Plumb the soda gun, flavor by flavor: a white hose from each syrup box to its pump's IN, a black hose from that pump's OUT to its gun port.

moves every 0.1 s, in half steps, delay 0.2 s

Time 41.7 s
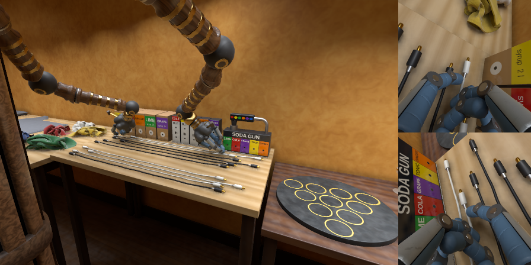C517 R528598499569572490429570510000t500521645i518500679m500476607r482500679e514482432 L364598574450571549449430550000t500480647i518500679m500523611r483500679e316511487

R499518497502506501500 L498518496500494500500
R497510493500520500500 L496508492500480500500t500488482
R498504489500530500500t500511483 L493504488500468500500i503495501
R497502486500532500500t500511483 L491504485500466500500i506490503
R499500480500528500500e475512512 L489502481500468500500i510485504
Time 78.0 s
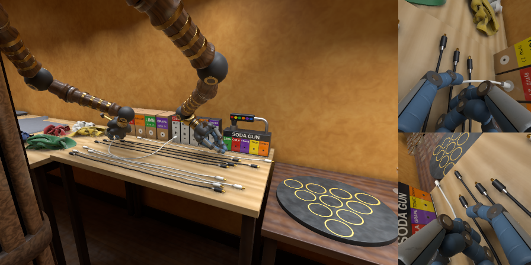C517 R527593488573560467446580524000t500523642i517500679m500476604r482500679e507495428 L367593546448560561462420546000t500479645i518500678m500524606r482500679e310507489

L499498497t500489483
hold
R498498496t500509486
Lt500489485
hold
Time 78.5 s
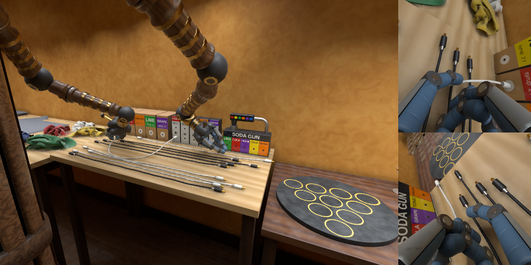C517 R527593488573560467446580524000t500523643i517500679m500476603r482500679e507495428 L367593546448560561462420546000t500478644i518500678m500524606r482500679e310507489

R499498497
Rm500499508 Lt500489483
R502498497 L498498499500498500500
R518504490t500510485 L491502513500488500500t500489483
R538512482 L480508530501474498500
R548516479 L476510537501468498500
R548516479e512500489 L476510537500468500500t500489484
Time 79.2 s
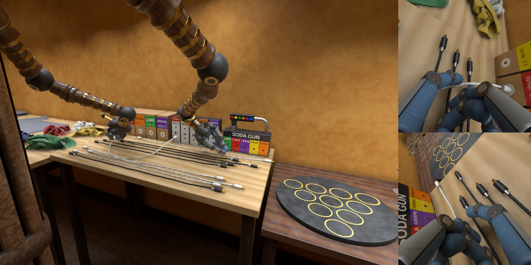C517 R531594486573559467446580524000t500523642i517500679m500476604r482500679e509495427 L365594549442560556457420542000t500478644i518500678m500524607r482500679e313508489

R543518478t500509486e508500491 L475508538502468501500t500489485m500502506
R535518483 L473508537502468501500
R522516488 L473510535501468498500
R509512494 L475512534501468498500t500489483
R501512496t500510486 L482516524500478500500
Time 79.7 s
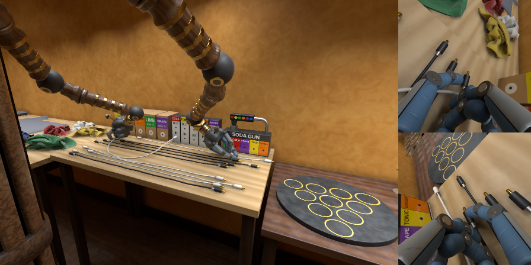C517 R542599482573560467446580524000t500523643i517500679m500476603r482500679e512496423 L358597559428559535447420526000t500478645i518500678m500523607r483500679e325509490

R499512497 L491518511t500490483
R498512499t500510485 L496522502
R498510499 L498522499503500499500t500490484
R497508498 L499516497m500502506r500499500
Rr501500499 L498510496i500499501r500497500
